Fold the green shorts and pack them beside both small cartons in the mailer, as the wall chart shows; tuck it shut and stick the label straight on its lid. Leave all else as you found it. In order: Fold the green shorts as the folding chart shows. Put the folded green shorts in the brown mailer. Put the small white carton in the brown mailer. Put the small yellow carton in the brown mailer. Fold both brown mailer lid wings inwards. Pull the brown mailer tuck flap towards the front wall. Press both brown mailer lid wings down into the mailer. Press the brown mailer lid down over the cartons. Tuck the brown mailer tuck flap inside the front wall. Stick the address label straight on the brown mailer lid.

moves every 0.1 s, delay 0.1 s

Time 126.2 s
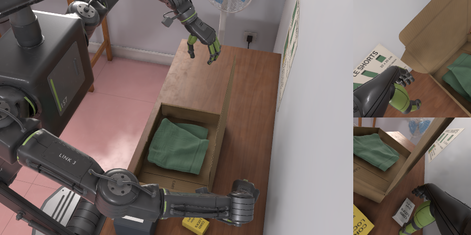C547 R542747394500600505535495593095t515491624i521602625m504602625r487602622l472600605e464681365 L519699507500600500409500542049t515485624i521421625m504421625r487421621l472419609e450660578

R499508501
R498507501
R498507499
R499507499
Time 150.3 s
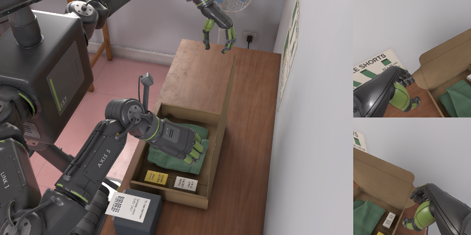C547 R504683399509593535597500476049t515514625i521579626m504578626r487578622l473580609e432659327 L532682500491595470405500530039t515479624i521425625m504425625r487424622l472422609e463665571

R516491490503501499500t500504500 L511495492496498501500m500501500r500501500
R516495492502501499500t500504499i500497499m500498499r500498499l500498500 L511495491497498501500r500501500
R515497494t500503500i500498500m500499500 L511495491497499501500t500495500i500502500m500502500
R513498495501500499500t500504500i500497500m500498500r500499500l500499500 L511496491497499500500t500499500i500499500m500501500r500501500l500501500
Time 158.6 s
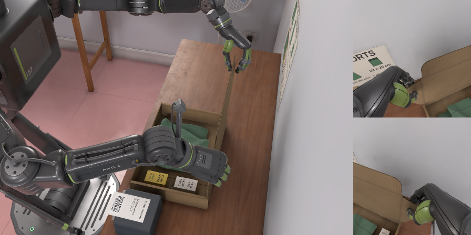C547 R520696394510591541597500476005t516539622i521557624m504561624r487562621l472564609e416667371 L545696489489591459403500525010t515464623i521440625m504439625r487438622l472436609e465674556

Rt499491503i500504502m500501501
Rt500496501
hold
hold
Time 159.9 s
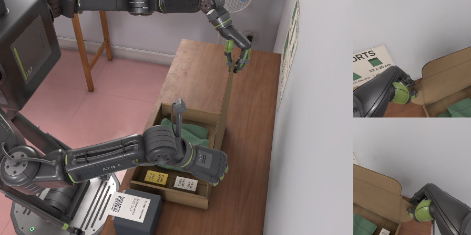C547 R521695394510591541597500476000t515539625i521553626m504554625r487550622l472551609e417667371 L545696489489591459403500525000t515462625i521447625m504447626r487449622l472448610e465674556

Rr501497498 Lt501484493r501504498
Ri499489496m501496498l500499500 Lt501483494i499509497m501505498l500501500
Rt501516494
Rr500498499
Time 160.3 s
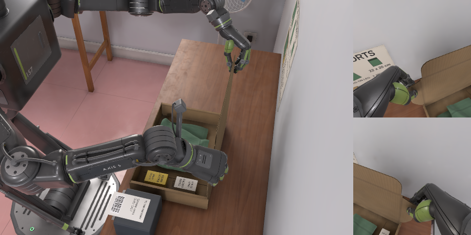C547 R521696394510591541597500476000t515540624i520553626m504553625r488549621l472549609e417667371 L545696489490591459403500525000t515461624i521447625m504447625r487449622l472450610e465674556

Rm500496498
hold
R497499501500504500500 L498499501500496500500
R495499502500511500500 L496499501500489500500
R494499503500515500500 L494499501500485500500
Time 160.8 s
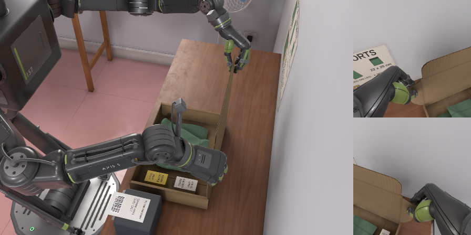C547 R520696394514591540595500468000t515540624i520552626m504553625r487549621l472549609e415667369 L545696489493591459402500517000t515461624i521448625m504447625r487449622l472450610e465675558

R494499503500516500500e496495496 L493499501500484500500
R494499504500516501500 L494499501500483500500
R495499504500516501500 L494499500500483500500
R495499505500517500500 L494499499500483500500i500506497r501506497
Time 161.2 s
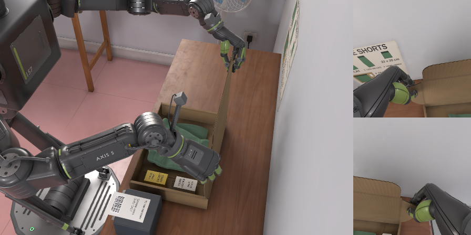C547 R518695394523591535584500446000t514539624i520551626m504554625r486552622l472549609e413665368 L543696490504591458400500493000t515461625i521449625m504447626r487447623l472450610e464676560

R495500506501517500500 L494499499499483500500
R495500506501516500500i500492497r502493497 L493499498499484500500e502498496
R496500507500516500500 L493499497500484500500
R496499508501516501500 L493499496500483501500
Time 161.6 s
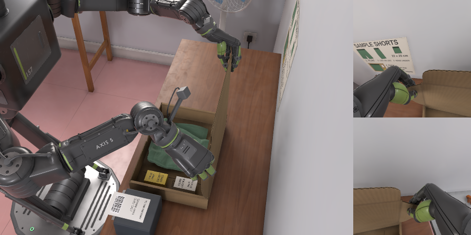C547 R517695395532591528568499426000t513539624i521550625m504555626r486554623l472549609e414665369 L541696490515591460405501468000t513461624i521449624m504445626r486445623l472450610e464675559

R497499508501516501500 L493499495499483501500t504483493i499504498m500508496r503509496
R497500509501516500500t505516494i499494497m500493497r502490496e513495511 L493499494499484500500
R497500509501517500500e513495512 L493499494500484500500
R497500510501516500500e516498515 L493498493499484501500
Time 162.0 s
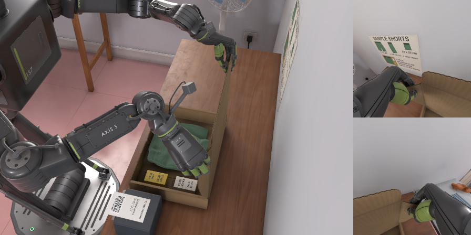C547 R516695396538591519547499412000t514539624i520551625m504555626r486554623l472549609e418664372 L540696490524591465416501445000t514460624i521448625m504444626r487445623l472450610e466676554

R498500510501516500500e514500515 L494498493499484501500
R499500509501516500500 L494498492499484500500t504485494i500507498m500509496r501507497
R499500509501516501500i500491497r502492496 L494498492499484500500
R499500508501513501500 L495499494500488500500r501507497
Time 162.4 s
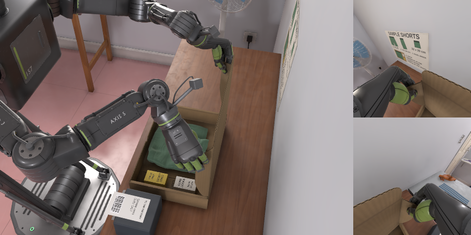C547 R515695398541591510527499404000t515540624i520552626m504555626r487552623l472549609e422663376 L538696488531590471431501428000t515460624i521447625m504445626r487446622l472450610e467675548

L496499495500494500500
R499499504
hold
hold
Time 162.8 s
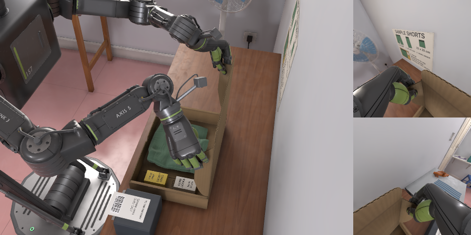C547 R515695399542591507518499402000t515540624i521552626m504554625r487551622l472549609e425663380 L538696488534590474437501422000t516460624i521447625m503446626r487448622l472450610e468675544

hold
R499500505501503500500t502511496i499493497m500496498r501496498 L496498495499498501500t501490497i499506498m501505498r501503498
R498500508501506500500t500503499i500498499m500499499r500499499 L495498493499495501500t500497499i500502499m500502499r500501500
R498500510500506500500t500499500i500501500m500501500r500501500l500501500 L494499492500494501500t500501500i500499500m500499500r500499500l500499500
R499500510500505500500 L494499492500495500500
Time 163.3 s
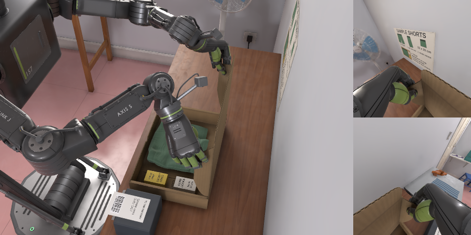C547 R515695400542590505512499401000t515540624i522554626m503555626r487551622l472549609e427663382 L537696487535590475442501419000t516460624i521445626m503445626r486447622l472450610e468675541

R499500510501504501500t500496500i500501499m500502499r500503500l500504500 L494499492500496500500t500503500i500499499m500499499r500498499l500497500
R499500510501503501500t500498500i500498499m500499499r500501500l500502500 L494500492500497501500t500502500i500502499m500501499r500501499l500499500
R500500510501503500500t500493500i500509499m500505499r500508500l500510500 L495500491499497501500t500507500i500495499m500494499r500492499l500490500
R500500511501503500500i499506498m501504499r501509499l500512500 L495499491499497501500i499497498m501496498r501492500l500489500
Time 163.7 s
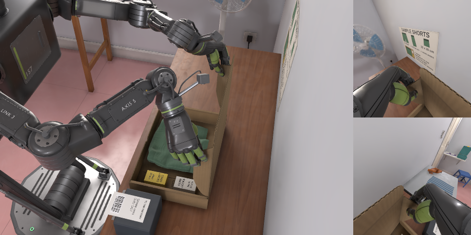C547 R514695402542591502505499400007t515537624i522559627m503559626r487555623l472552609e429663385 L536695485537590478447501415007t515462624i522440626m503440627r486444622l472448610e468675538

R500500511t500494501i499506498m501505499r501509499 L495499491500498501500t500507501i499497498m501495498r501491499l500487500
R500500509501501501500t500495501i499503498m501503499r501509498l500509500 L495499492t500506501i499498498m501497498r501492499l501493500
R501500509r501508499 L495499492500500500500i499501498r502494499l500494500
R501499509500500500500i499498499 L496499492m501502498
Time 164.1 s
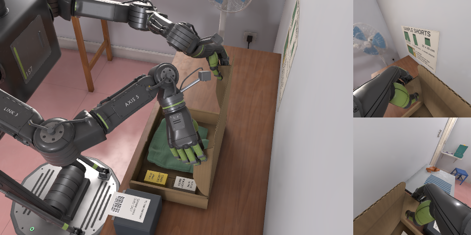C547 R514695405542591500501500400024t515530625i521570625m504569626r487566621l472564609e431664388 L535696483537591479451501413024t515470625i521430626m504431626r487433621l472435610e468674535

Ri499495499m500496499r501502500 Li500506499m500505498r502499500
Rt500499500i500493499m500494499r500497500 Li500509499m500506498r501502500
R499499504501499500500i500491499m500493499r499496501 Li500510499m500507499r499503501
Ri500491499m500493499r499496501 Li500511499m501508499r499504501
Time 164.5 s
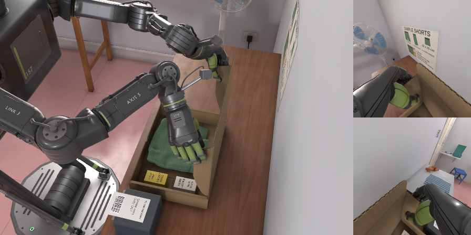C547 R515695406542591499500499400027t515528625i520572625m504570626r488570621l472568609e431664389 L534696482538590480452501412028t515472625i521428625m504430625r489431621l472432610e468675533

Ri500490499m501493499 Li500511499
Ri500490498m501494498 Li500511498m500506498
Ri500490498 Li500511497m500505498
Ri500490498 Li500512497
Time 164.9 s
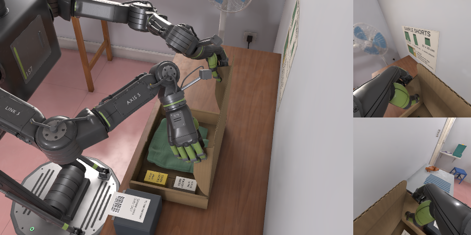C547 R515695406543590500500499400024t515528625i521569626m505566625r487567622l472568609e431664389 L534696482538590480452501412024t515472625i521431626m505434625r488434622l472432610e468675533

Ri500490498m500496499 Lm500504499
Ri500490498
Ri500489498 Li500511498m500502500
Rm499498500 Li500512498
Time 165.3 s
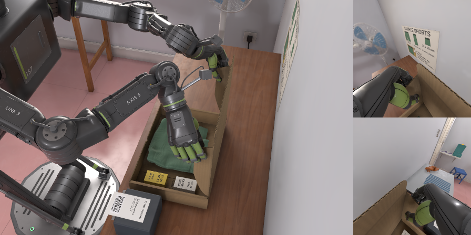C547 R515695406543590500500499400022t515528625i521567625m505564625r487567622l472568609e431664389 L534696482538590480452501412022t515472625i521433625m504437624r488434622l472432610e468675533

Li500512497m500501500
Rm499499500
Ri500489497m500500499 Lm499500500
Rt500488499i501502498m500509499r500511500l500512500 L497499495t500512499i500499498m500487500r500489500l500489500
Rt500477500i501513500m500526500r500516501l498522500 Lt500523500i500485500m500479501r500478500l499478499
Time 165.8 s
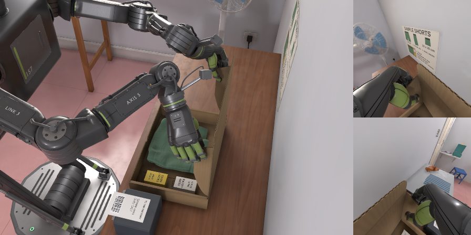C547 R515695406543590500500500400026t515526625i521568626m504565624r487569622l472571610e431664389 L534696482538590480452501412026t515474625i521432626m504434625r488431622l472429610e468675533

Ri501518500m500523501l500519499 Li500483499l500481499
Ri501516499m501516500r500513499l501510499 Li500486499m500486500r500488499
Ri500511498m501504500r500507499 Li500491499m500492500
Ri499504499r501506499l501500500 Li500495500l501500500
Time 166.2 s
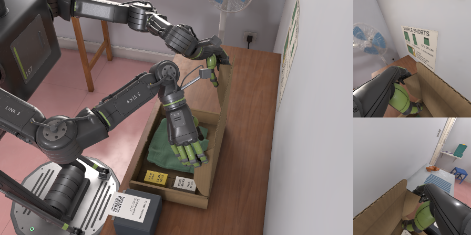C547 R515695407543590500501500400067t515506625i522587625m504589625r487587622l472590609e432664389 L534695480537590479451501413066t515494625i521413625m504412626r488412622l472410609e468674533

Ri499500501r501502500l501500500 Li500499501m500498500l501499500
R499499501i499498501m500498500l500501500 Li500501501m500501500
Rr500499500
Rm499497500 Lm500502500r500502501
hold
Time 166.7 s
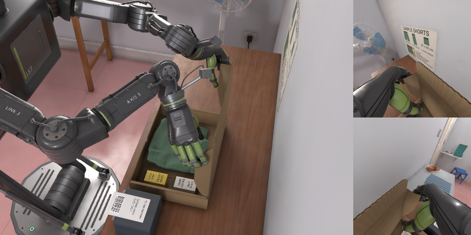C547 R515695407542591500501500400069t515505625i521589625m504590625r488590622l472591609e432664389 L534696480537591479451500413069t515495625i521411626m504410626r488410621l473409609e468674533

Rm499496500r500499500
Ri500498500m500498500r500498500l500499500 Lt500501500r500501500l500501500
R497499499500498500500t500502500r500494500l500495500 L499499502500501500500t500498500i500501500r500500499l500505501
R495499497500495500500t501511500i500493500m501497500l500496500 L498499506500504500500t500487500i500506500m500504499r500501500l500504500
R492499496500494500500t501521499i500489500m500494500l500499499 L495499508500506500500t501477498i499511500m500507499r500503500l499500499
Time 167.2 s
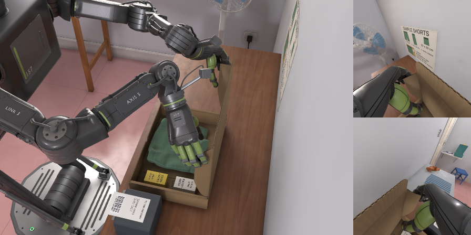C547 R514695407542591501504500400067t515506625i521587625m504589625r487586622l473585610e430664387 L534696481537591479449500414068t515494625i521412626m504411626r488410621l473415610e468675535

R489499497500494500500t502533494i500482499m500489499r500496500l499501499 L492499508500507500500t502467494i499517499m500510499r500505500l499498499
R489498499500493500500t501519496i500489499m500492499r500495500l499499498 L491499506499507500500t501484497i500508499m500505499r500503500l499497498
R491498502500493500500t499489501i500501500m500495500l500498499 L491498503500507500500t499512501i501500499m500505500r500508500l500503499
R493499504500494500500l500499499e495498493 L492498500500507500500i501497500m500503501l499501499
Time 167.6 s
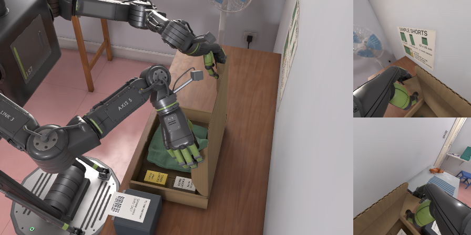C547 R511696405542591505512500401028t517535621i521575625m504580625r487582622l473582611e427665382 L531696484535590475442500419029t517465621i520424625m504419625r488414622l474418611e468676541

R496499505500495500500t499486503i500502501m500497501r500497500l499498499 L494499498500506500500t499513502i501500500m500506501r500507500l500507499e500499506
R498498506500496500500i500499500m500495500r500497500l499499499 L495499497500504500500i500502500m500506500r500506500l499501499
R499498507501496500500t500502500i501500500m500498500r500499500l500502499 L496498495500503500500i499500500m500503500r500502500l499497499
R499499507t500506499i500497499r500499500l500497500 L496499494t500496500i499502500m500502499r500501500l499502499
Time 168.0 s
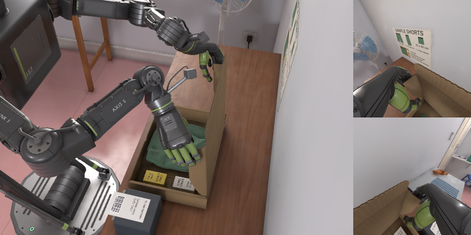C547 R509695407541591508520500402048t515517625i521580626m504579626r487578622l472579609e425664380 L529696483532591473435501424047t515483624i521420625m504422626r488423622l473422610e467677544

R500498506500498499500t501515497i500491499m500496499r500498500 L497499493499502500500t501485498i500509500m500504499r500502500
R502499507500498499500t502522494i499485498m500493498r500497500 L498499493499502500500t502477495i500515498m501507498r500503499
R503499507500498500500t503529490i500479496m501490497r500495499 L499499493t503470490i500522497m501510498r500505499
R503498507t501516495i500483498m501495499 L499499493t501485494i500517497m501506498
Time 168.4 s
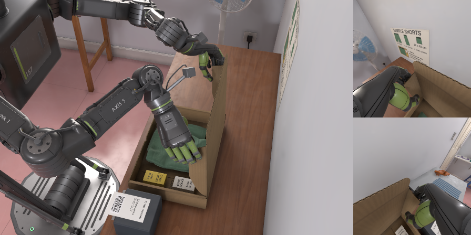C547 R510696409541591509522500403026t516536621i520579625m504575624r487576622l472576609e426664381 L528696481532591472434500425027t517465621i520420625m504425625r488425621l472424609e467677543

R503498507t501509497i501483497m500497499r500496499 L499499492t500492497i500518497m500504499r500503500
R502498507t499499502i501484498m500496500r500498500l500498500 L498499492500502500500t499502502i500517497m500505500l500502500
R502498507t499496503m500496500l500493500 L498499493t499505504i501516498m500503501r500501500l500506500
Rt499494503i501486498m500498501 Lt499506503i501515498r500501500
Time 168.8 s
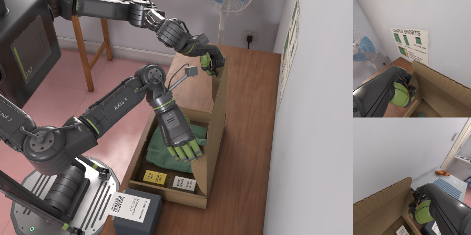C547 R511696409541591509522500403010t517547617i520575625m504569623r487571621l472575609e427664382 L529696481532591472434501425011t517454618i519423625m504433624r488429621l472426609e468676542

Rt498473507i501493500m500501502r500499501l500499500 L498499494t498520506i501509500m500497501r500501501l501501500
Rt498477506i501492500 Li501510500
R500499505t499485503i501489499 Lt499514503i501513499
Rt500498500i501486499r500499500 Li501516499
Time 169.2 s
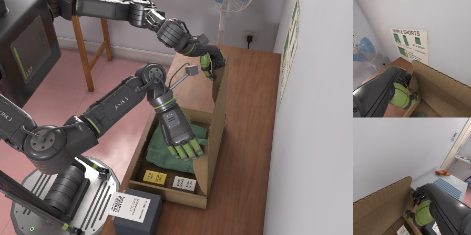C547 R511695410541591509523500403032t515527624i521578626m504569625r487571622l472571609e427664382 L529695480532591472433501425029t515470624i520421626m504431625r488429622l473429609e468676541

Ri501485498 Li501518498
Ri500483498 L497500495i501519497
Ri500482497 L497500493i501521496
Ri500482496 L497500492i501521496
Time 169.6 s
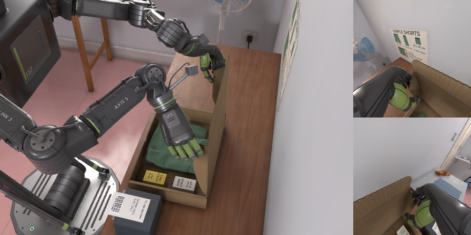C547 R511695410541591509522500403033t515524624i521575627m504569625r487570622l472572609e427664382 L529695480532591472434501425034t515475624i521423627m504430625r488430622l473428609e468676541

Ri500482496 L497500492i501522495
Ri500481495 Li500523495
Ri500489497
Ri500499500 Li500501499
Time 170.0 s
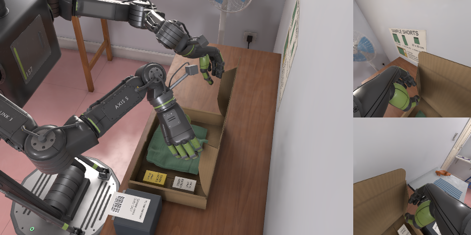C547 R511696411541591510523500403025t515524624i521560623m504569625r487570622l472572609e427664382 L529696478532591472433500426024t515475624i522442623m504430625r488430622l473428609e468676540

Ri500509503 L499499501i500489503
Ri500512503 Li500486503
Li500489503
hold
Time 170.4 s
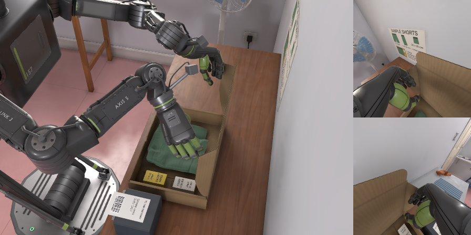C547 R511696411541591510524500403028t515525624i521566625m504569625r487570622l472572609e427664382 L529696478531591471432500426028t515476624i521434625m504430625r488430622l473428609e468676540

Ri500502500 L499499502
hold
hold
hold
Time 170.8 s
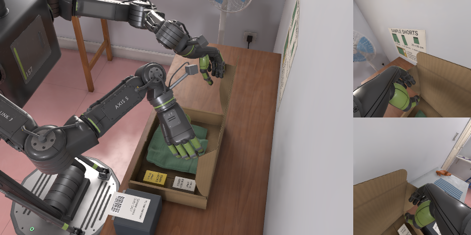C547 R511696411541591510524500403029t515525624i521569625m504569625r487570622l472572609e427664382 L529696478531591472432500426030t515476624i521431626m504430625r488430622l473428609e468676540

R497499500 L498498501
R496498501 L496498501
R495498501 L496498501
R495498501 L496498501
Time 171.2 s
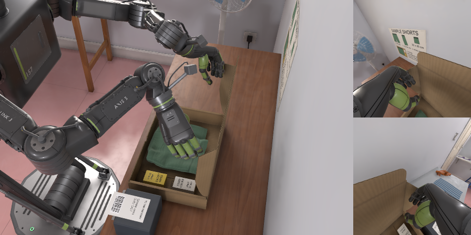C547 R510695411541591510524500403029t515525624i521569625m504569625r487570622l472572609e427664382 L528695478531591472432500426030t515476624i521431626m504430625r488430622l473428609e468676541

R495497501500499500500 L495497501500501500500
R494496502 L494496501
R494496502500498500500 L494496502500502500500
R495495501500498500500 L494496502500502500500i500501499m500499500r500501500l500501500
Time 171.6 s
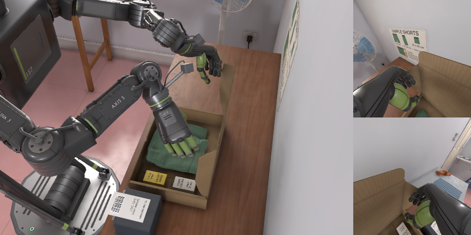C547 R508695412541591511525500403029t515525624i521569625m504569625r487570622l472572609e426664381 L526694479531591471432500427030t515476624i521431626m504430625r488430622l473428609e468677541

R496494501500497500500 L494495503500503500500i499500500m500501501
R497492502499496500500t500499500m500501500 L494493504500504500500m500499500r500502500
R497489503499494501500 L494491506500506501500t501495500i500502500m500501500r500501500
R498485504499492502500r500501500 L495489509501509502500t500498500i500502500m500503500r500502500l500502500
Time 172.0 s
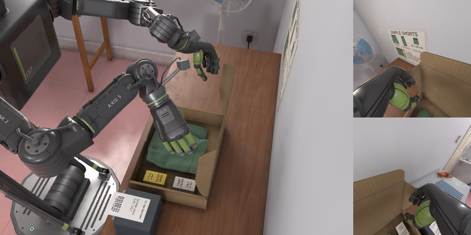C547 R507691412539591513532499405030t515524624i521569625m504570625r487570622l472572609e425663379 L524692480528591469427500432029t515475624i521431625m504430625r488431622l473429609e467676545

R499482506498489503500 L496487513502511502500t501495499i500504499m500502500r500501500
R500479507496487503500i500501500l500501500 L496486514502513502500t500500501i500501500m500503500r500502500
R500478508495486504500 L497487516503515502500t500496500i500502500m499500500l500501500e497490523
R501478509495486504500t500499500e502485503 L498488517504516502500t500500501m500502500r500502500l500502500
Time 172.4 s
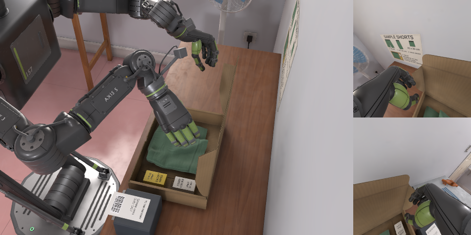C547 R507683415532594514549497413031t515524624i521570625m504570625r487571622l472573609e425658379 L522687486519593468415500448023t515471624i521434625m504433625r488433622l473431609e466673555

R502479511495487503500e502484504 L499491517504515502500t500495499i500503500m500502500
R504480512495488502500 L500494515504514501500t499500500i500501500m500503500r500502500l500502500
R507482514494488501500 L501498514504513500500t500496499i500502500m500501500
R510479516494487501500i500501500m500501500r500501500 L502497513504512499500t500501500m500502500r500502500l500502500
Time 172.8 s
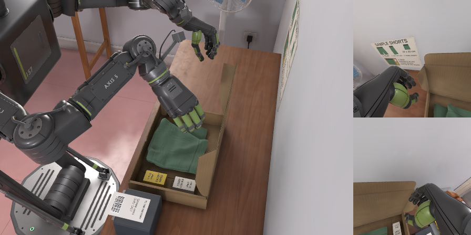C547 R509675421526596512565492424032t515523624i521570625m504570625r487571622l472573609e427651382 L522684493511595471405501468018t515469624i521436625m504436625r488435622l473433609e464671563

R512481518494488501500 L502499514504512499500t500497500i500502500m500501500
R513482520494488501500 L502499514504512499500t500500501m500503500r500502500l500502500
R514485520494488501500 L502500514504512499500t500496499i500503499m500501499
R515487519494489500500t500499500l500501500 L502500513504511499500t500499500i500501500m500502500r500502500l500502500
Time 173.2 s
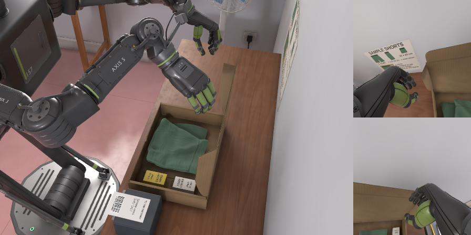C547 R515667429521597507578488439033t515523624i521571625m504571625r487572622l472573609e431646390 L523685500507597475401504486014t515467624i521439625m504438625r488437622l473435609e461671570

R514492517494490500500 L502500513504511499500t500496499i500502500
R513496515495491500500 L501501512504511499500t500500501m500502501r500502500l500502500
R512497513496491500500 L501502512503510499500t500496499i500502500m500501500
R512498512496491500500 L502502512503510498500t500501500m500502500r500502500l500502500
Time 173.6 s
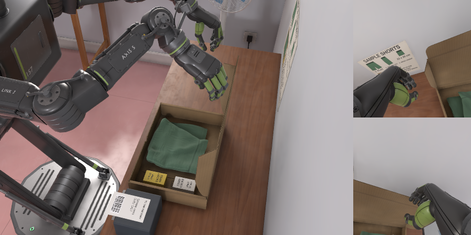C547 R522665436519598502587484453034t515522624i521571625m504571625r487572622l472574609e434644398 L525686506505598480400506503009t515464624i521441625m504440625r488440622l472437609e458671575

R511499511496492499500 L502502511503509498500t500497499i500502499
R511500510496493499500 L501503511503509499500t500503501i500499500m499500500r500502500l500502500
R511500509497494500500 L501503510503508499500t500496499i500502499m500501499r500501500
R510500508497494500500 L502503510503507499500t500500501i500501501m500502500r500501500
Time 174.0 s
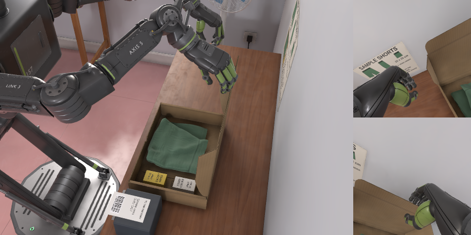C547 R528665441519598499591482464034t515522624i521571625m504571625r487572622l472574609e437644404 L526687511505599484402508517008t515464624i521442625m504441625r488442622l472439609e455671579

R509500507497495499500 L501503508503507499500t500495499i500501500m500502500l500501500
R508500506497495499500e503497512 L500504508502507498500t500501501i500501501r500501500
R507500505498496499500 L500503508502506498500t500496499i500502500
R506500505499496499500 L500503506502505499500t500503500i500499500r500501500l500501500
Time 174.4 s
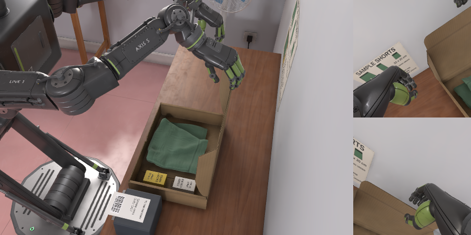C547 R532666444520598496594480472034t515522624i521571625m504571625r487572622l472574609e438643409 L527690515505599487404509527003t515461624i521443625m504442625r488442622l472440609e453672582

R506501504499497500500 L501502505502504499500t500501500i501500500m500501500
R505501503499498500500 L500502504501503500500t500502501
L499501502501502500500i500501500
hold
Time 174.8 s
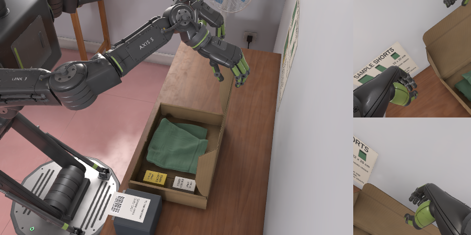C547 R535667446520598495595479475034t515522624i521571625m504571625r487572622l472574609e439644412 L528691518505599489406509532004t515463624i522443625m504443625r488443622l472441609e452672583

hold
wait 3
L499499499
R498499499 L499499498
hold
